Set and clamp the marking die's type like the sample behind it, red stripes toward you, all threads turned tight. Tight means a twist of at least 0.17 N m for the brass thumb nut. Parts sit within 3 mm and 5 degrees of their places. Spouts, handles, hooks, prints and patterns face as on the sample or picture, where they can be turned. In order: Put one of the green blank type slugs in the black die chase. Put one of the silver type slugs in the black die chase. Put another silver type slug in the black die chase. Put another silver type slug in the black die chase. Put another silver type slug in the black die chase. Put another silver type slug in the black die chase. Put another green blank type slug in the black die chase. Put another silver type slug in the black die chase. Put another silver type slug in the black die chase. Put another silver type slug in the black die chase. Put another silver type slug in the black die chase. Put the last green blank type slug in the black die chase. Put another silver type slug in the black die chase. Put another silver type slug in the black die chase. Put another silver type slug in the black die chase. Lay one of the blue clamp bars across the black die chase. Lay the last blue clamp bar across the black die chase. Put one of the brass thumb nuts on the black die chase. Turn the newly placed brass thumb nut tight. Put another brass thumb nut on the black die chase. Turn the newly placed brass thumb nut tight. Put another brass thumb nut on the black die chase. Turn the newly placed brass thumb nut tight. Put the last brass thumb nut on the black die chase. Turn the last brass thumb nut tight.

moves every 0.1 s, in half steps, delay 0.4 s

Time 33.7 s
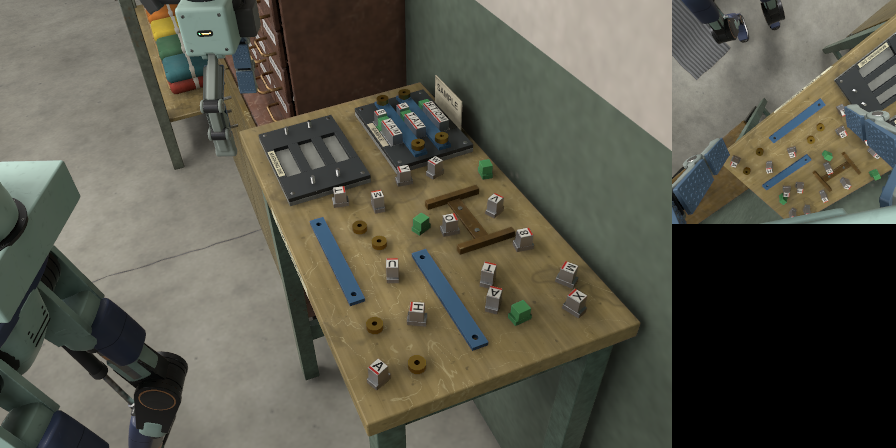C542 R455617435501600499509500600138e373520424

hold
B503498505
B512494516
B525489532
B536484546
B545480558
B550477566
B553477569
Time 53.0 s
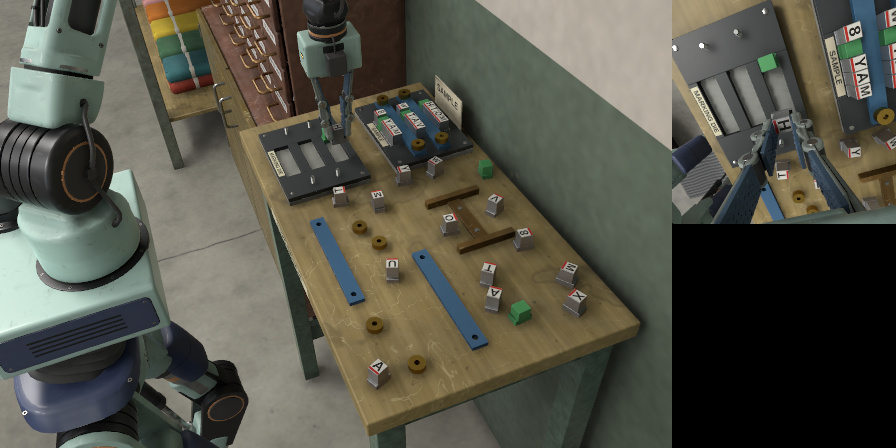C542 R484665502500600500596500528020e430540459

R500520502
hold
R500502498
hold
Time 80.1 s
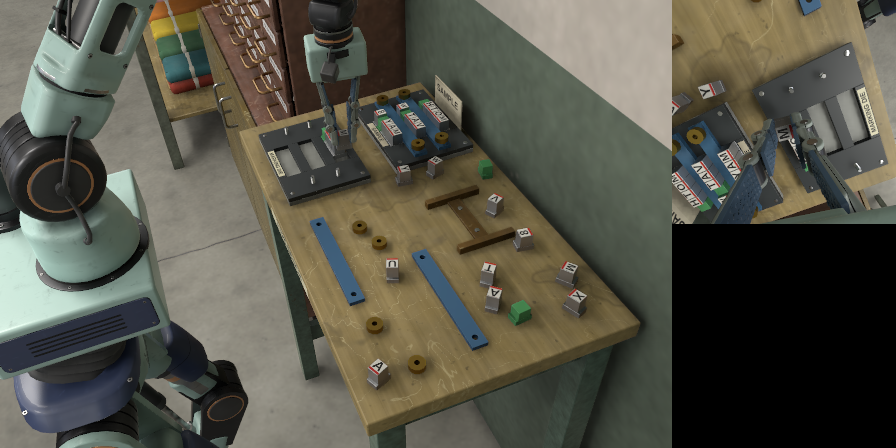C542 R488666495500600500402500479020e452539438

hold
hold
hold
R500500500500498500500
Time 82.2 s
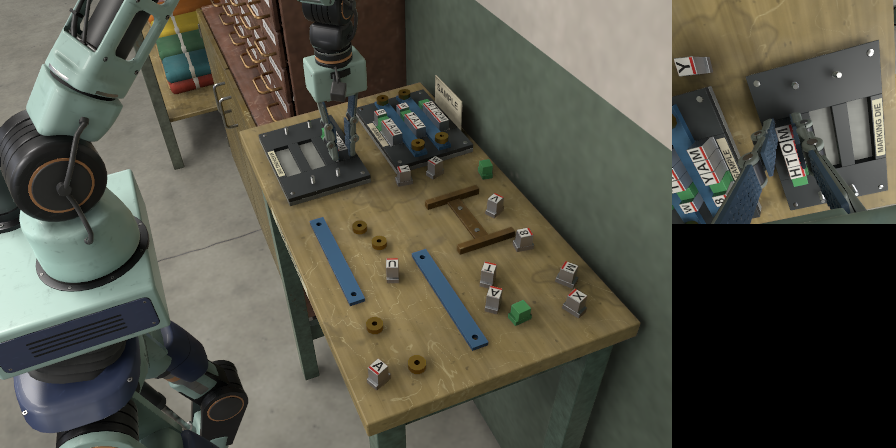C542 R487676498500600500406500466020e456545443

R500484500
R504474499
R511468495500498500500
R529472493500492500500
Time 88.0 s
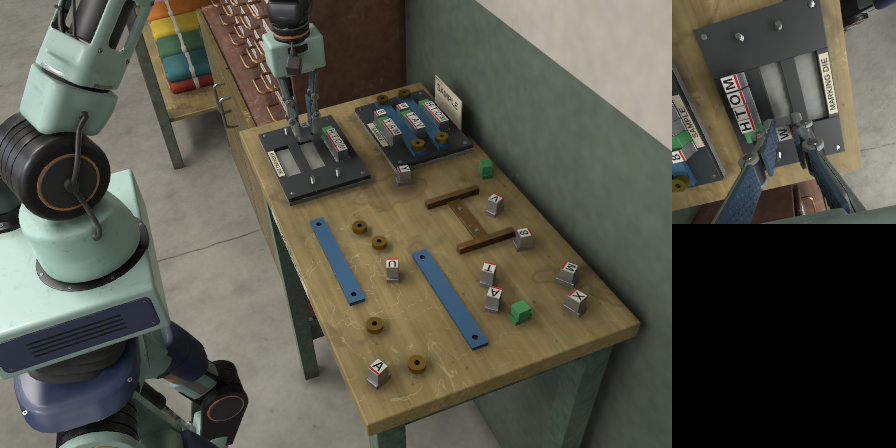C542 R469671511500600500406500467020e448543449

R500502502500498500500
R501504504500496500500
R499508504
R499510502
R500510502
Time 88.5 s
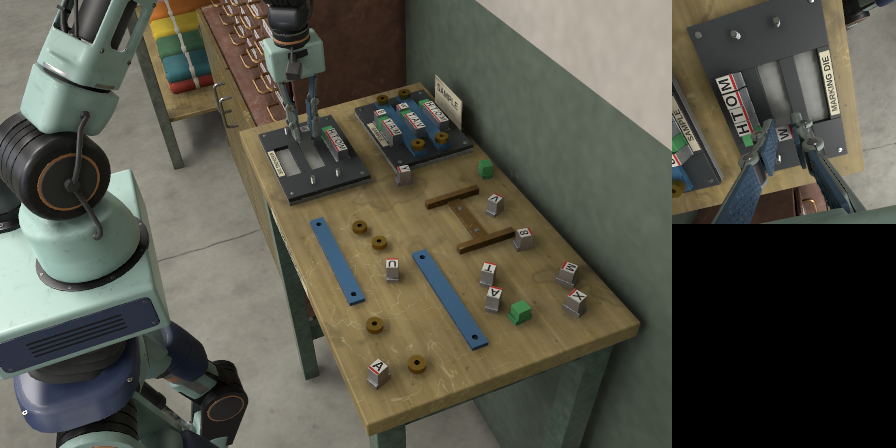C542 R469673511500600500405500467020e448543450

R500508502
R499506502
R499504502
R500502500
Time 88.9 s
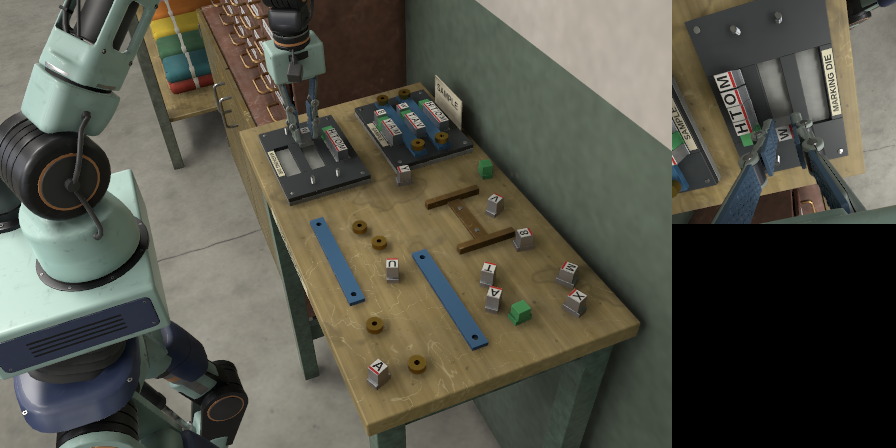C542 R469675512500600500406500466020e449545451

hold
hold
hold
R500500500500500500510
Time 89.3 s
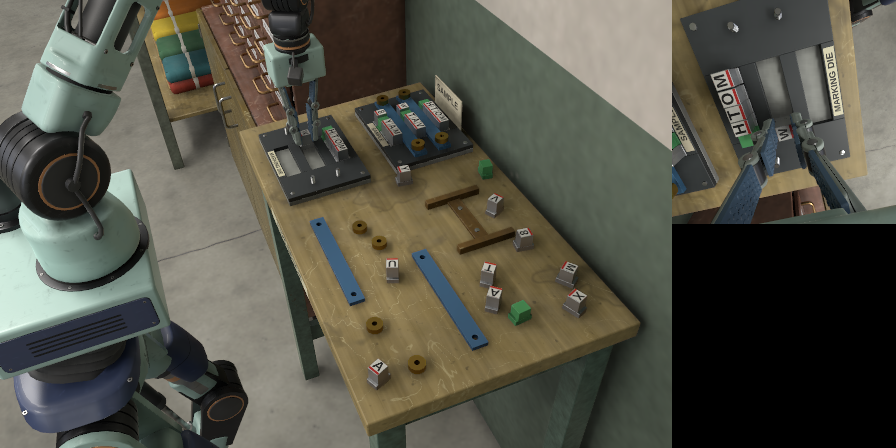C542 R469676512500600500406500466020e449546452

hold
hold
hold
R500498500
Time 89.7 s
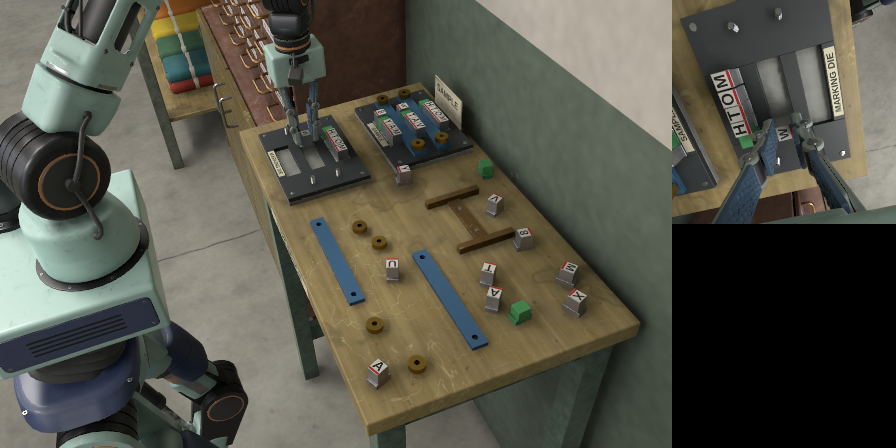C542 R469676512500600500406500466020e449545452

R500490500
R500480500
R504472493
R512470483
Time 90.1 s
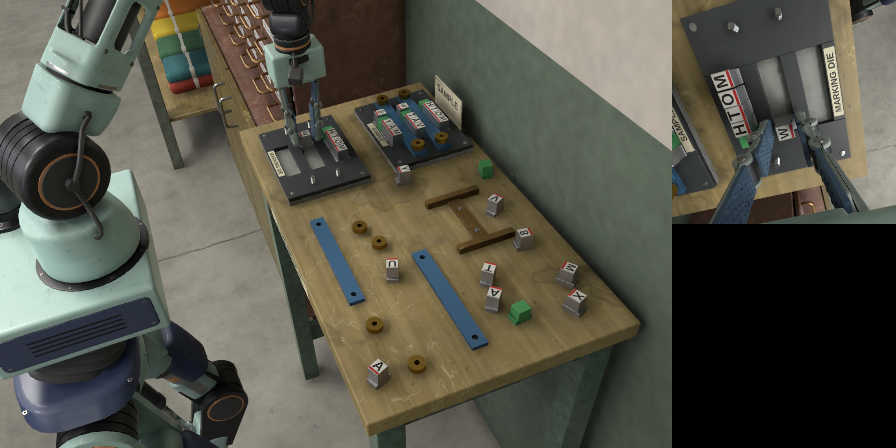C542 R469676512500600500406500466030e449546452

R526480465
R538492447
R551498430500498500500
R560500417
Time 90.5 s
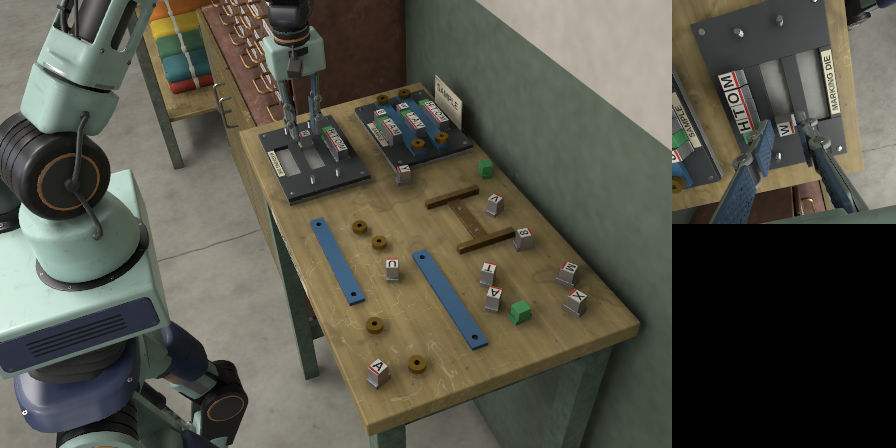C542 R470671511500600500406500466030e448543450

R563500414
R563500414500498500500
R563500414
R563500414
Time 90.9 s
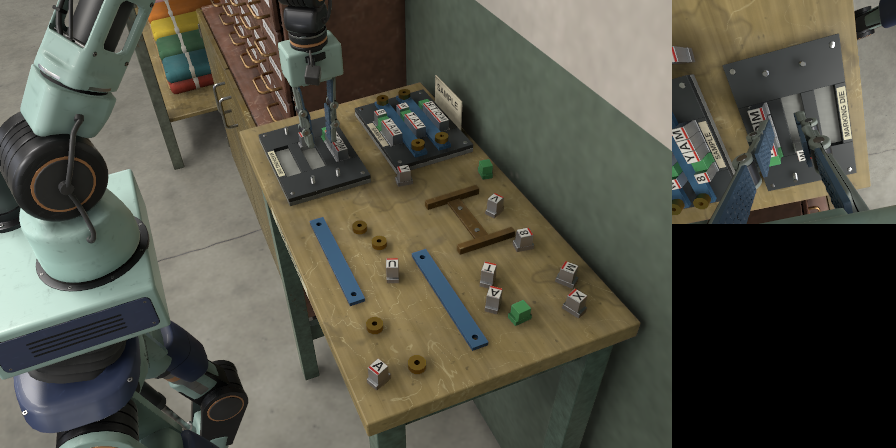C542 R481669496500600500406500465030e451539439

R561500415500498500500
R565500414
R563500414
R561500415
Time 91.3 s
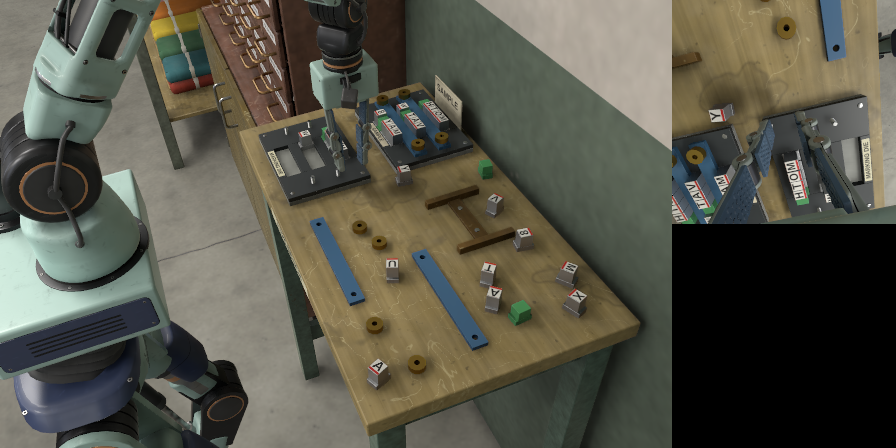C542 R494669477500600500407500464030e455538428

R563500414498498499500
R565500414
R563502414500498500500
R563500414
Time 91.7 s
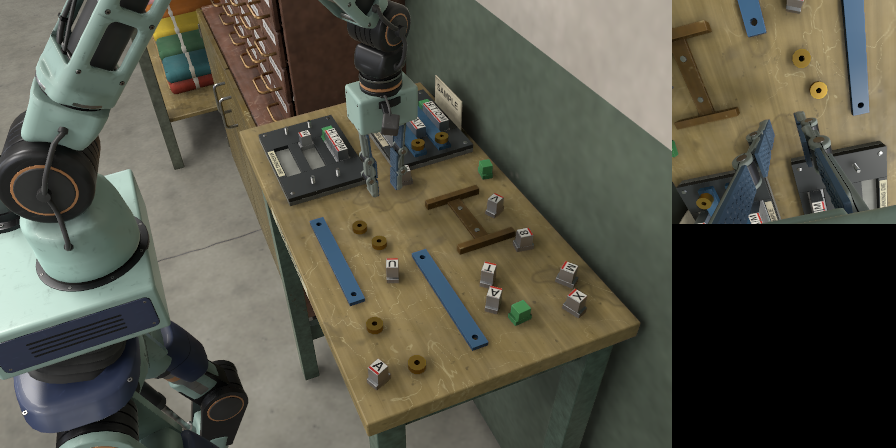C542 R506669460500600501407500463030e458538420

R563500414
R563500414500498498500
R564500416
R565500412
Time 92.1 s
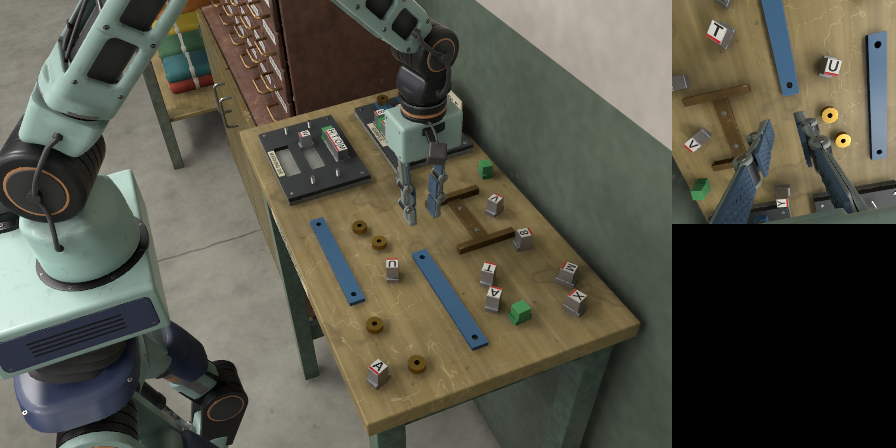C542 R522669438500600500408500462030e464541407

R565502414500498500500
R563504414
R555512424
R546516437
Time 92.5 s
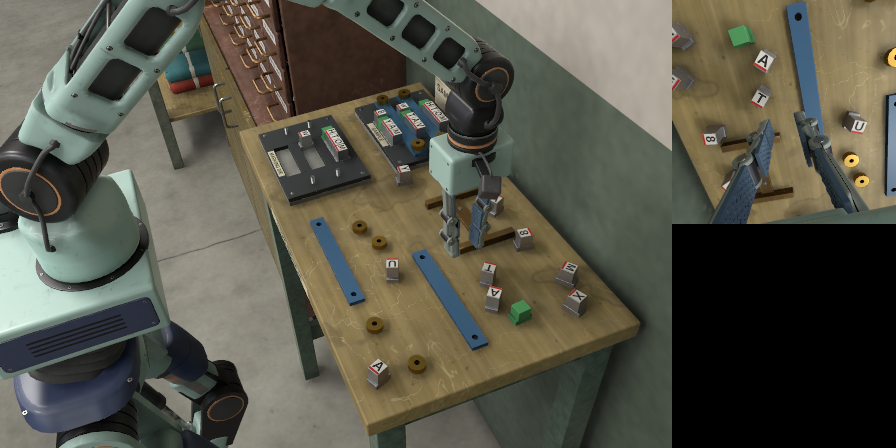C542 R536669419500600500408500461030e469547398

R534516454
R520514472500498498500
R508508490
R503502497
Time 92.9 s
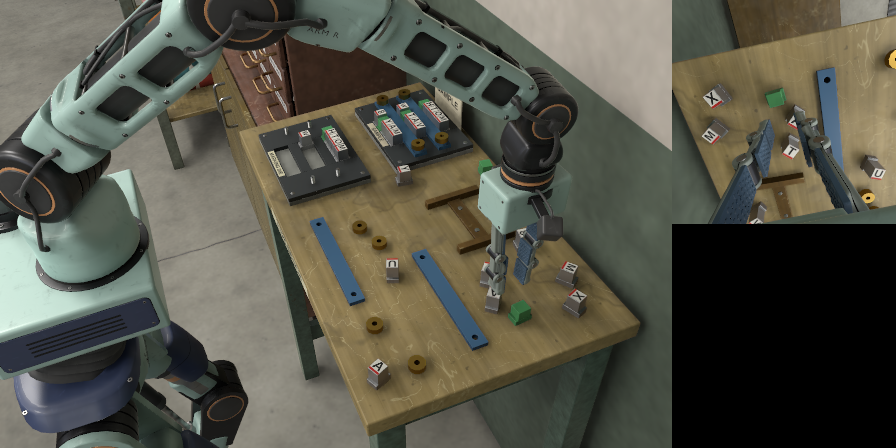C542 R547671404499600501408499460030e473553391

hold
hold
hold
hold
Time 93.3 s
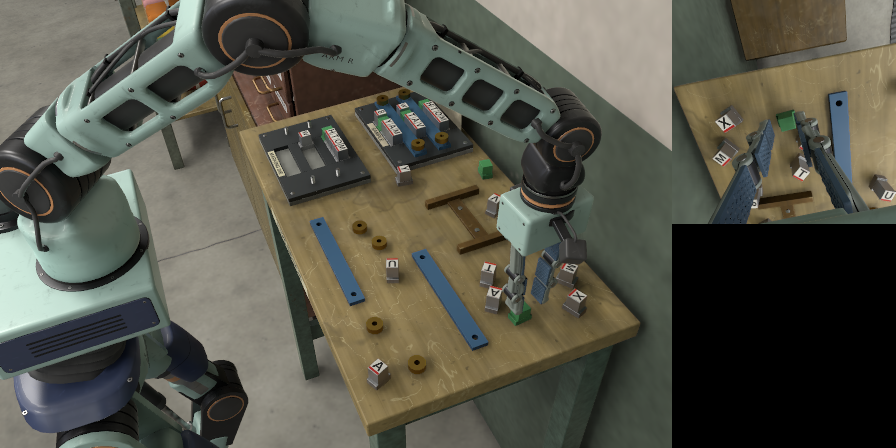C542 R551673398500600501409500459030e476558388

R496508501
R494518500
R494524500
R498526500
R500520500
R500514500
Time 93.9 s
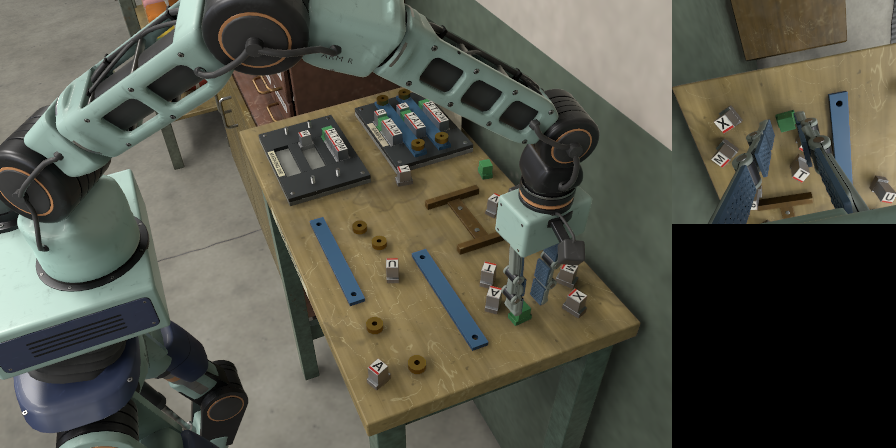C542 R550674398500600500409500459030e476558388

hold
hold
R500500500
hold
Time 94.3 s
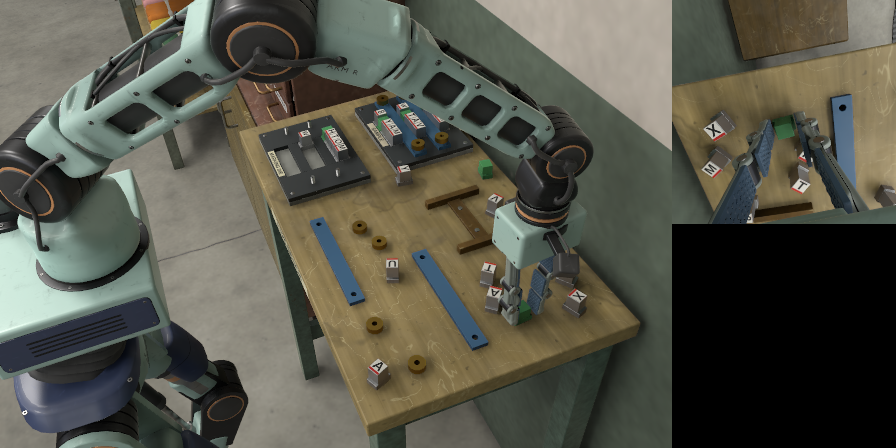C542 R550680398500600500409500459030e478560388

R500500500500502500485
hold
hold
hold
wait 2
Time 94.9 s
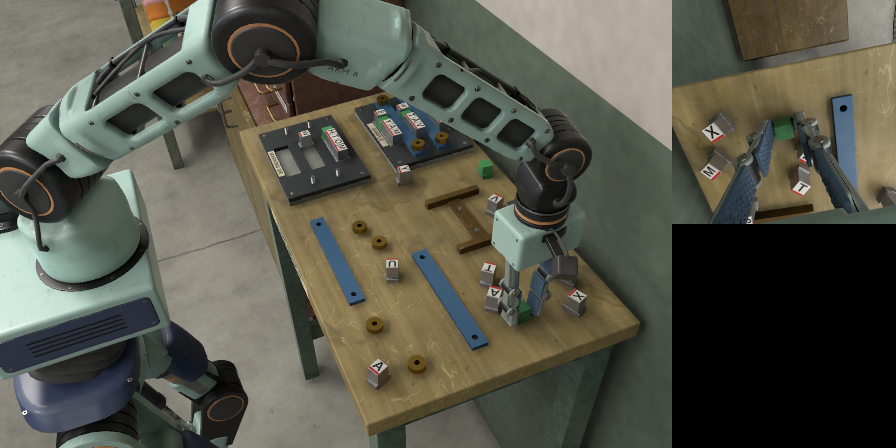C542 R549680398500600500408500460022e478560388

R500498500
R500488500
R500474500
R497454505
R493442512
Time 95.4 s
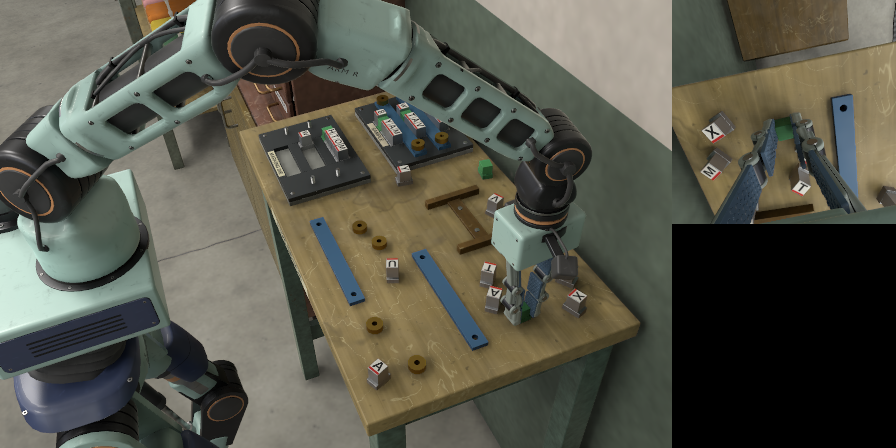C542 R549680398500600500408500460020e478560388

R480450526
R467466543
R454484563
R445494577498502500500
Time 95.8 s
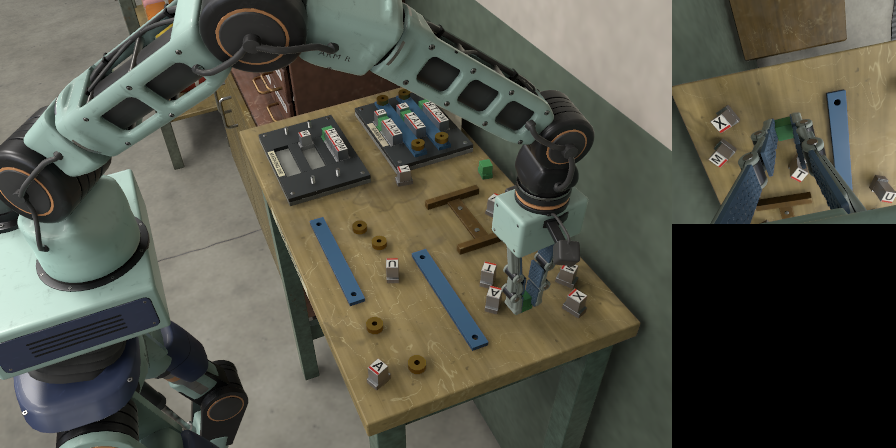C542 R549672399500600500408500460020e476557388

R439500585
R436500584500502502500
R436500584
R436500584500502502500
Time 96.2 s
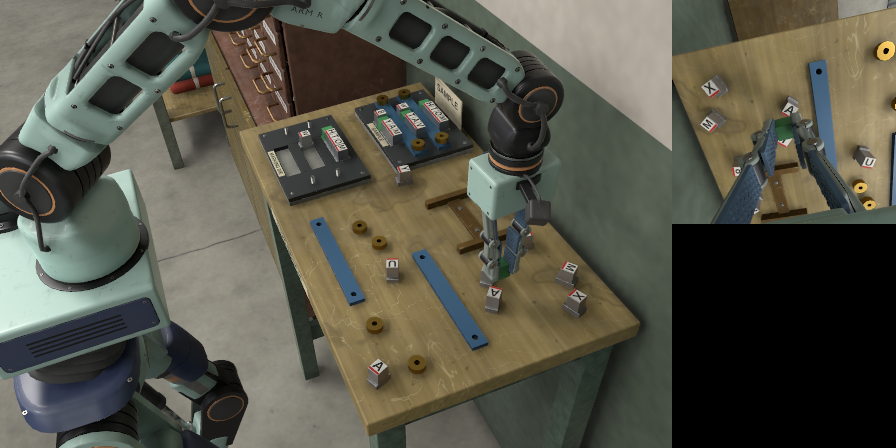C542 R541666410500600500408500460020e470549392

R437500586
R437500586
R437500586500502500500
R437500586
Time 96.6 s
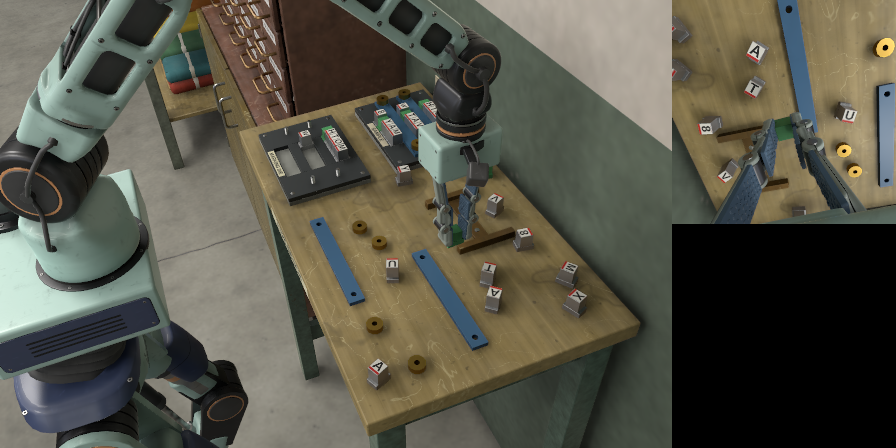C542 R527666429500600500408500462020e465542401

R437498586500502502500
R436500584
R438500583500502502500
R436500584
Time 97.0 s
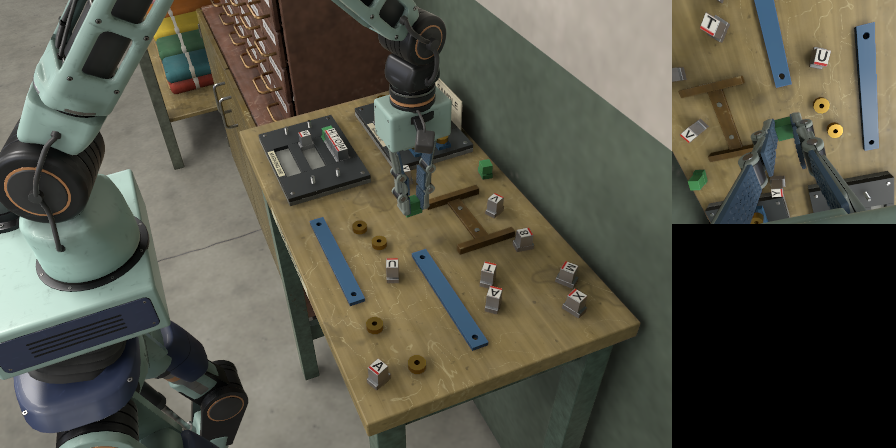C542 R513666448501600499407500463020e460538411

R437500586502502500500
R439500585502502500500
R438500583500502500500
R438500583
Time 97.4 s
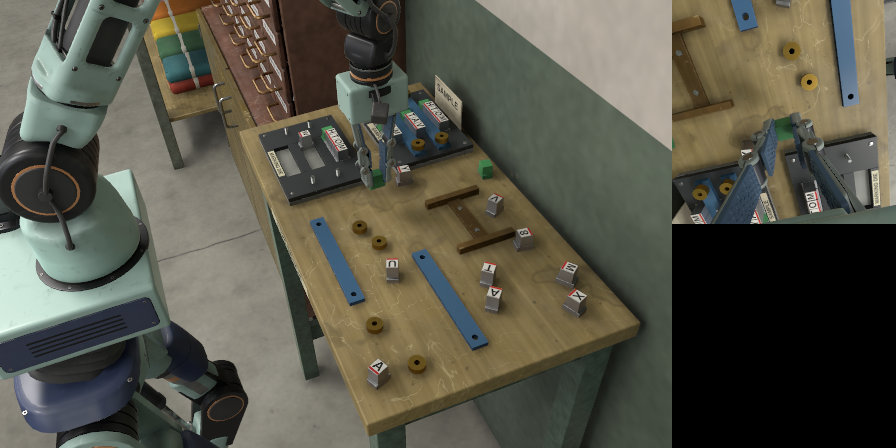C542 R498666469500600499407500464020e455536423

R436500584500502502500
R438500583
R448506573502502500500
R458514556
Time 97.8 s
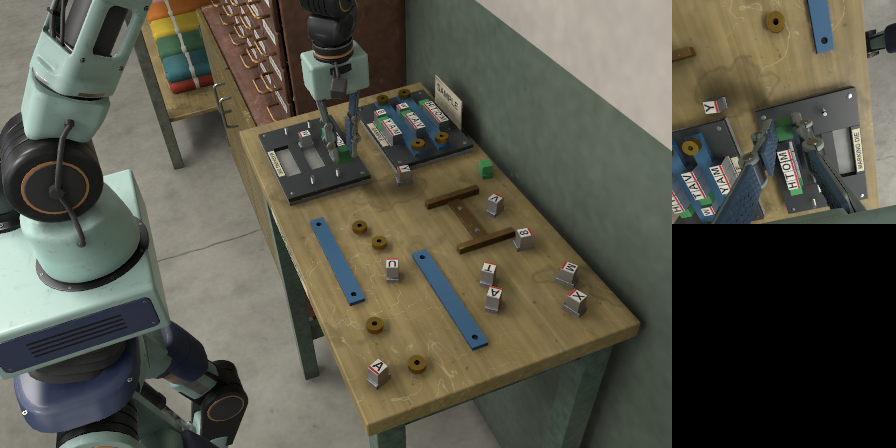C542 R486666486500600500406500466020e452536431

R474526535
R486534520
R494528510
R497518503
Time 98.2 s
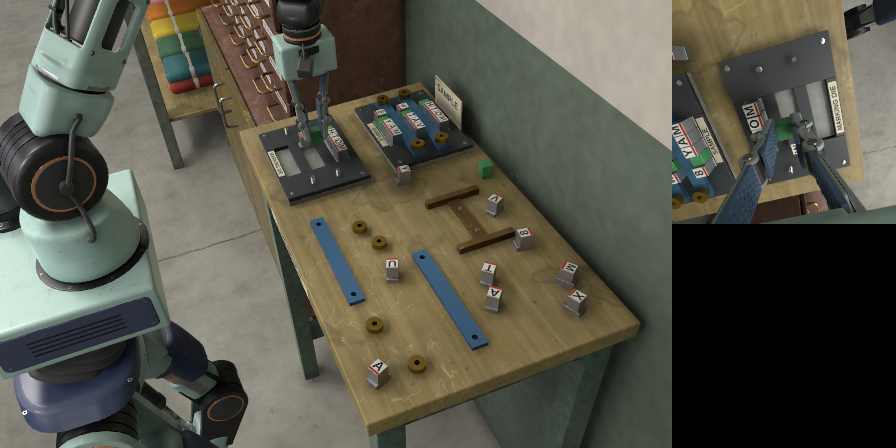C542 R473668504500600500406500467020e448539444

R500508500500500500500
hold
hold
hold
